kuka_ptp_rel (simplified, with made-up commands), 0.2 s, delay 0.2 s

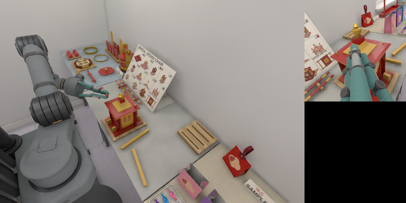R joints -68 -18 62 106 -85 113 103, 348 283 953, 68 -72 -10, -59 -63 52, 18. Torso joints 721. Base. Camera 162 -339 1505, 45 56 -70, 80 -59 5

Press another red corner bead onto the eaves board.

PTP_REL {A1 0.04, A2 -0.09, A3 2.57, A4 -1.10, A5 0.16, A6 -0.13, A7 1.33}
GRIP(8.8)
